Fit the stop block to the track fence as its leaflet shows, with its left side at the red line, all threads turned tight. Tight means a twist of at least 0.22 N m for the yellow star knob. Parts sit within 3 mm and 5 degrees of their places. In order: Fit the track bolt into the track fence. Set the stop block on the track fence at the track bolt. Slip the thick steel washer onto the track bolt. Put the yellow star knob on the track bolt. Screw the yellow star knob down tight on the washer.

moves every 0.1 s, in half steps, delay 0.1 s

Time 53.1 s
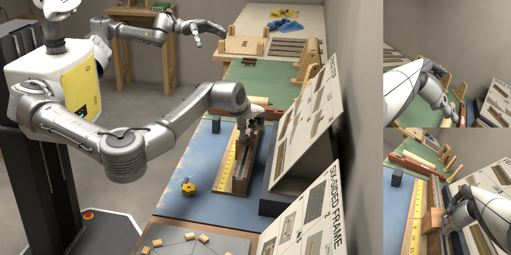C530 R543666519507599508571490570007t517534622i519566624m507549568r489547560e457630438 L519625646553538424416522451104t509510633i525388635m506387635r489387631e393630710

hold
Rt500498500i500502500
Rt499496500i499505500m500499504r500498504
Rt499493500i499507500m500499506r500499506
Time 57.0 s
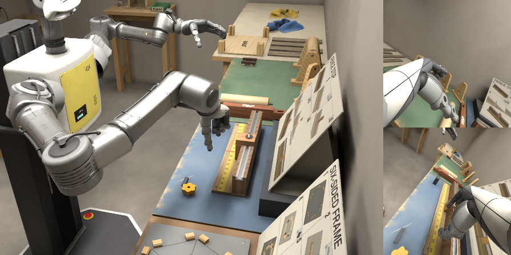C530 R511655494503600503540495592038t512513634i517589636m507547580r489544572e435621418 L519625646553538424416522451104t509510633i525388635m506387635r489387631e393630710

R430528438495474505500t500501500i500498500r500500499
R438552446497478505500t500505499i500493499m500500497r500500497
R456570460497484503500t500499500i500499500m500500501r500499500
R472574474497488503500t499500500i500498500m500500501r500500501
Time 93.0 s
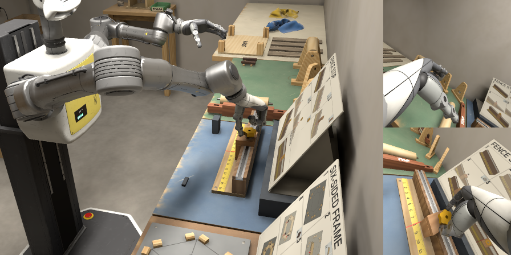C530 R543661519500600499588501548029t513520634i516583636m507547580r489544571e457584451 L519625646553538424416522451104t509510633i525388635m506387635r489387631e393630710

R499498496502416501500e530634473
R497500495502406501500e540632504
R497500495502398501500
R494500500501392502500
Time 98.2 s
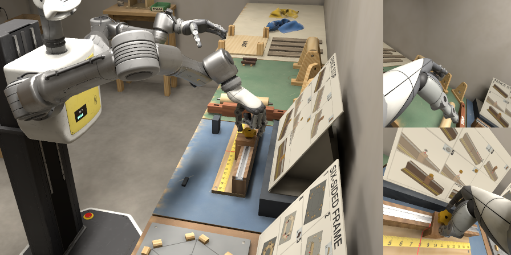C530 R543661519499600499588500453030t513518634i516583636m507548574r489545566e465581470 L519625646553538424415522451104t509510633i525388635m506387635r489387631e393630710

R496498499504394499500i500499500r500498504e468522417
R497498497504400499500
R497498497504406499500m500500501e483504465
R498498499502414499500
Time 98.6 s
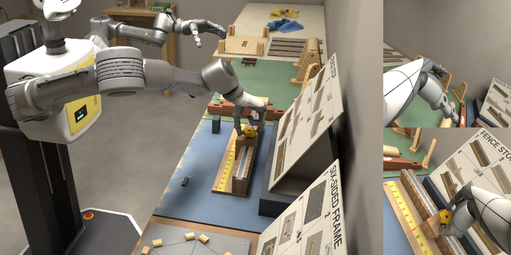C530 R543661519499600499596501528029t513519634i516582636m507547579r489543571e458585453 L519625646553538424415522451104t509510633i525388635m506387635r489387631e393630710

R499496498502422499500e505536480
R499498498502426501500e517588471
R499498498502416501500e531636475
R497500497502404501500e543642505
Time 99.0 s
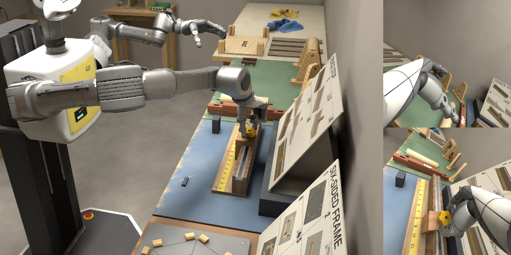C530 R543661519500600499564501577029t513519634i516582636m507547580r489543571e458592448 L519625646553538424416522451104t509510633i525388635m506387635r489387631e393630710

R496500493501396502500
R495500497501394502500
R492498502501414502500
R492500502501444502500
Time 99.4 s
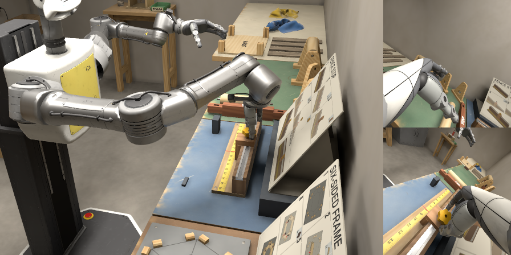C530 R543661519501600500494500600029t513519634i516582636m507547580r489543571e468614455 L519625646553538425416522451104t509510633i525388635m506387635r489387631e393630710

R495498497501472502500
R495498497499490502500
hold
hold
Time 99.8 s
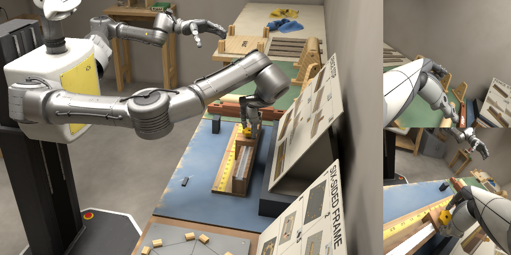C530 R542661519500600501475499597029t513519634i516582636m507547580r489543571e472616464 L519625646553538424416522451104t509510633i525388635m506387635r489387631e393630710

R499498498500502500500t500501500i500498500
R499498498500504500500t501504500i500494500
R498498499500506500500t501505500i500493500
R498498499500510500500t501505500i500493500
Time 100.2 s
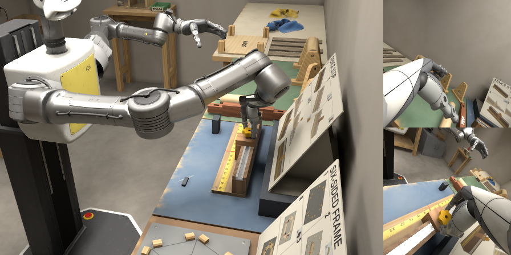C530 R543661519500600500477500597025t514521634i516578636m507547580r489543571e472616464 L519625646553538424416522451104t509510633i525388635m506387635r489387631e393630710

R498498499500522500500t500502499i500496499e488492478
R498498499499536498500t500506499i500493498m500500499r500500499
R497498497499564498500t501511498i501489497m500500496r500500497
R497498497500592500500t501513498i501488498
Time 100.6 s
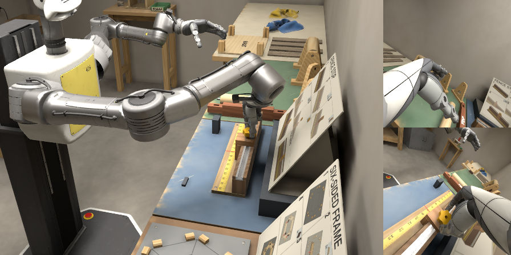C530 R543661519500600499498501600023t514522634i516575635m507547579r489543570e469614458 L519625646553538424415522451104t509510633i525388635m506387635r489387631e393630710

R498498499502598499500t501513498m500500497r500500497e454450436
R498496501501594498500t501512498m500500497r500500497e461424463
R498498501501590498500t501512498i502488497m500500497r500500497
R498498501501588498500t501512498m500500497r500500497e480430503
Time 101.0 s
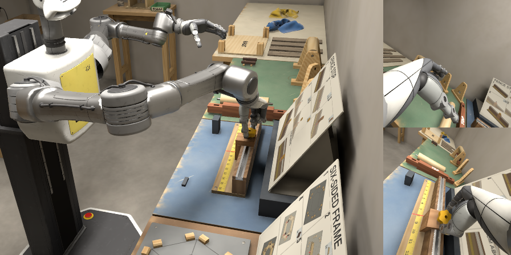C530 R543661519499600499564501577022t514523634i516575636m507547574r489543566e460604446 L519625646553538424416522451104t509510633i525388635m506387635r489387631e393630710

R498498499499588498500t500512498m500500497r500501497
R498498499499592498500t501512498m500500497r500501497e505466528
R498498501499600498500t501512497m500500497
R500498500499604498500t501512497m500500497r500501498
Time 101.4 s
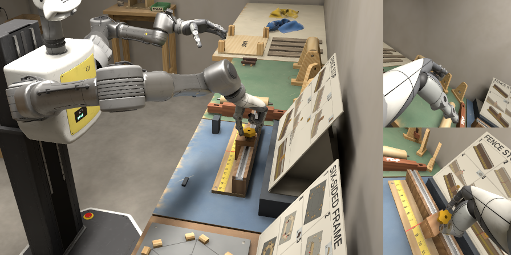C530 R543661519499600500598501520022t514523634i517575635m507548571r489544562e458592448 L519625646553538424416522451104t509510633i525388635m506387635r489387631e393630710

R499498498498606499500t501512498m500501498e537482577
R498496499498606499500t501512498r500501499
R498496501498606499500t501512498m500501499r500502499e539488601
R498496499498606501500t501513498
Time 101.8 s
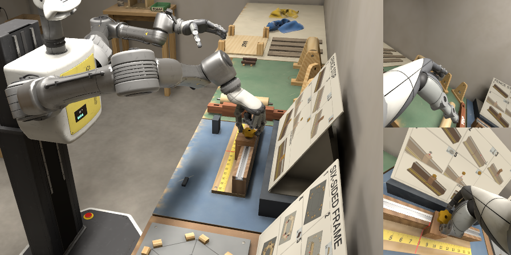C530 R543661518500600501583501445022t514523634i517575635m507548568r489545561e465589462 L519625646553538424416522451104t509510633i525388635m506387635r489387631e393630710

R498496499496608501500t501513498
R498496499496608501500t501512498e533522611
R496498501496600501500t501513498e525518611
R496498501496576501500t501513498e512502600
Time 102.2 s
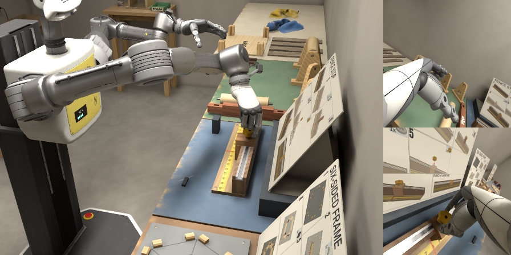C530 R543661518500600501519501402023t514523634i517575635m507549567r489547560e472590483 L519625646553538425416522451104t509510633i525388635m506387635r489387631e393630710

R496496501498550501500t501512498e504494578
R496496499498526501500t501512498
Rt501512498
R498498499500502500500t501512498
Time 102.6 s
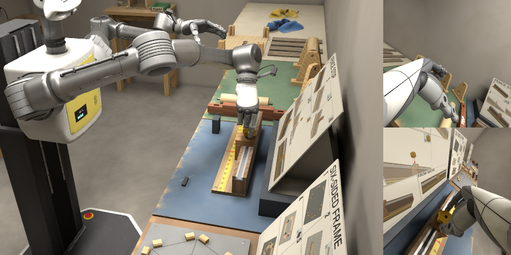C530 R543661518500600500487500401022t514523634i517575635m507549567r489547560e473590497 L519625646553538424416522451104t509510633i525388635m506387635r489387631e393630710

Rt501512498
Rt500508498i500492498
R498498499500498500500t500502500i500498500
R498498499500492500500t500499500i501500500
R498496499499480498500i501500500
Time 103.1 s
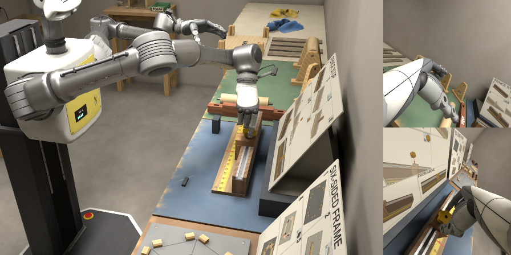C530 R543661518499600500488500401023t514523634i516576635m507549567r489547560e473590497 L519625646553538424416522451104t509510633i525388635m506387635r489387631e393630710

R498498499499462498500t500499500i500501500
R498498499500432500500e483468451
R499496498502406499500t500497500i500503500
R498496499502394499500t499496500i500504500
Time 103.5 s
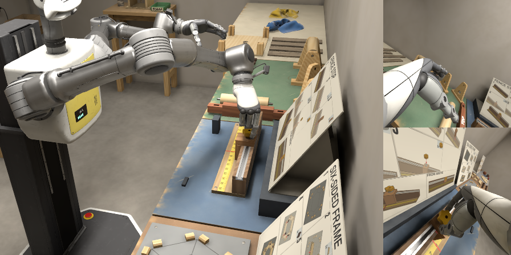C530 R543661518500600500518500402026t514521634i517578636m507549567r489547560e471586490 L519625646553538424415522451104t509510633i525388635m506387635r489387631e393630710

R496498499502392499500m500500501e470484402
R496498501502392499500t500500499m500499506r500498505
R496498501502392499500t500502500e468508401
R498498499502392499500i499501500m500500506r500499506
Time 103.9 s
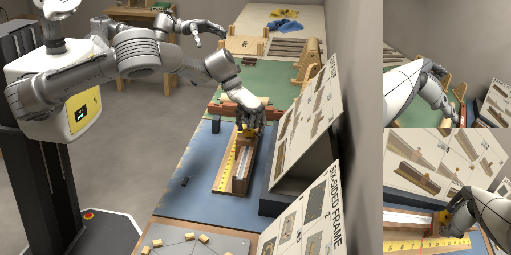C530 R543661519499600499583500444031t513518634i517581636m507548570r489546561e464581470 L519625646553538424415522451104t509510633i525388635m506387635r489387631e393630710

R498498499502394499500m499500506r500499506e468520419
R498498499504400499500m499499506r500499505
R498498499504406501500m500499504r500499504e481504466
R497498497502414499500
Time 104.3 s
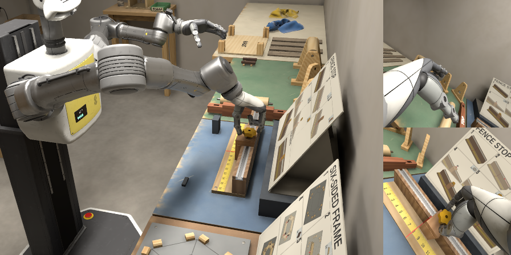C530 R543661519500600499598501519029t513519634i516582636m506547578r489544569e458584453 L519625646553538424416522451104t509510633i525388635m506387635r489387631e393630710

R499496498502422499500m500500501
R499498498502424499500e519588470
R498498499502416501500e532638473
R498500492501404502500e543640505
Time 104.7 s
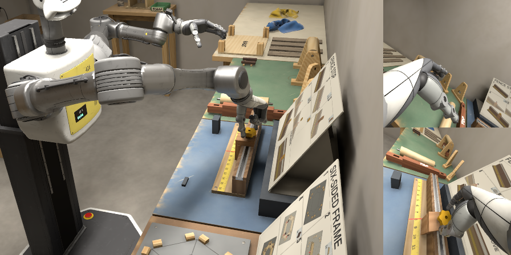C530 R543661520500600499569500572029t513519634i516582636m507547580r489544571e458592448 L519625646553538424416522451104t509510633i525388635m506387635r489387631e393630710

R497500495501396502500e550602549
R496498499501394502500
R494498502501414502500
R494500502501444502500
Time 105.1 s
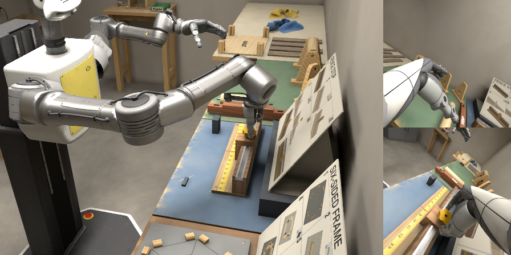C530 R543661519501600500501500600029t513519634i516582636m507547580r489544571e468614455 L519625646553538425416522451104t509510633i525388635m506387635r489387631e393630710

R493500498501472502500
R495498497499490502500
hold
hold
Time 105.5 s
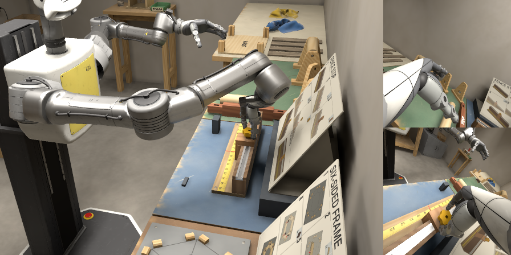C530 R542661519500600501475499597029t513519634i516582636m507547580r489544571e472616464 L519625646553538424416522451104t509510633i525388635m506387635r489387631e393630710

R498500499500502500500t500501500i500498500
R498500499500504500500t501504500i500495500
R497498497500508500500t501505500i500494500
R498498499500512500500t501505500i500494500
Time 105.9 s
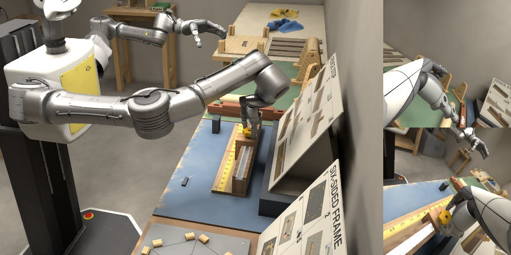C530 R543661519500600500476500597027t514521634i516580636m507547580r489544571e472616464 L519625646553538424416522451104t509510633i525388635m506387635r489387631e393630710

R498498499500520500500t500501500e491492482
R498498499499536498500t500505499i501493499m500500499r500500499
R498498499499566498500t501512497i502488497m500500497r500500497
R498498499500590500500t501517496i502484496m500500496e455470425
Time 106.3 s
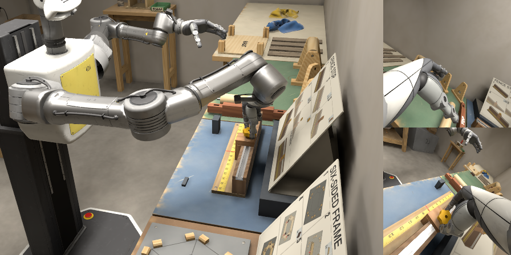C530 R543661519500600500493500600023t514522634i516577636m507547580r489544571e469614458 L519625646553538424415522451104t509510633i525388635m506387635r489387631e393630710

R498498499502598499500t501516496r500500497
R498496501501596498500t501515497m500500497r500500497e461426463
R499496502501590498500t501515497m500500497r500500497
R499496502501586498500t501515497m500500497r500500497e481428505
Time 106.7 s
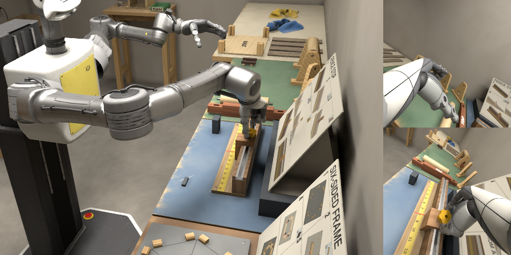C530 R543661519499600499558501582021t514524634i517576636m507547575r489544567e460604445 L519625646553538424416522451104t509510633i525388635m506387635r489387631e393630710

R498496501499588498500t501516496m500500497r500501497
R498496501499592498500t501516496m500500497r500501497e506464530
R498496501499598498500t501516496m500500497r500501497
R498496501499604498500t501516497m500501497
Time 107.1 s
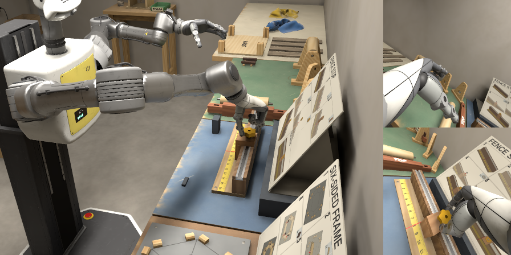C530 R543661519499600500596501529021t514524634i517576635m507547571r489545563e458592448 L519625646553538424416522451104t509510633i525388635m506387635r489387631e393630710

R500496500498606499500t501516497r500501498e537482579
R500496500498606499500t501516497m500501498
R498496501498608499500t501516496m500501499r499501499e540488603
R498496501498608499500t501516496
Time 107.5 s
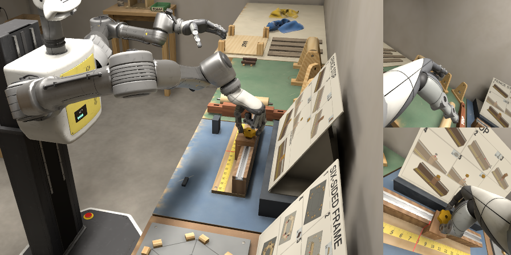C530 R543661519499600501588501453022t514523634i517575635m507548568r489546560e465589462 L519625646553538424416522451104t509510633i525388635m506387635r489387631e393630710

R498496501496606501500t501516496
R498496499496606501500t502516497
R496496499496602501500e525518611
R496496501498578501500e512500602
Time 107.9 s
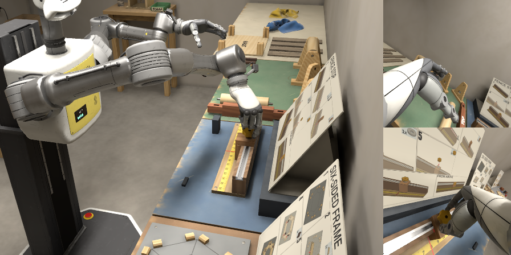C530 R543661518500600501529501404022t514523634i517576636m507549568r488546560e472591483 L519625646553538425416522451104t509510633i525388635m506387635r489387631e393630710

R496496501498550501500e504494580
R496496499498526501500
hold
hold
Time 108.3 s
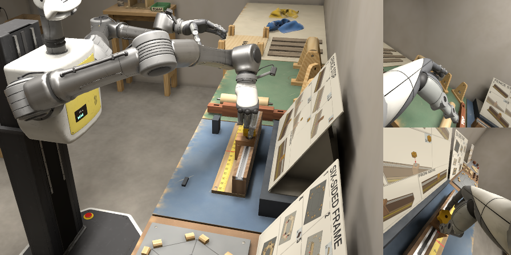C530 R543661518500600500488500401022t514524634i517576636m507549568r488546560e473590497 L519625646553538424416522451104t509510633i525388635m506387635r489387631e393630710

hold
hold
R498496501
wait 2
R498496499500500500500t501511498i500489497
R498496499500496500500t500503500i500497500
